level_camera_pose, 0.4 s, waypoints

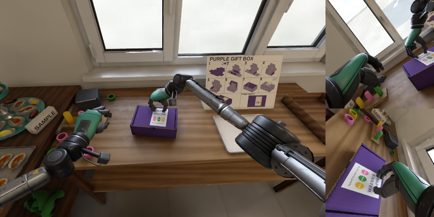R -17 499 507, 3 99 11, -96 0 27, 31, tips 14 23 125, 23 69 125, 6 69 125, -10 40 66, -22 39 59. L -216 414 363, 9 71 70, -8 70 -71, 15, tips 15 -32 124, 24 -61 125, 7 -62 125, -10 -40 66, -22 -39 59. Base. Head -3 40. Camera 589, 0 70 72, 100 0 0
R496625377503599511404500527031t500500500i500500500m500500500r500500500l500500500 L446604341509571570492570429015t500500500i500500500m500500500r500500500l500500500 B500500500 E500500

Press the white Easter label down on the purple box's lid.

R496621376503599511404500528029t501501500i500501500 L446604341509571570492570429014t500499500i500499500l501500500
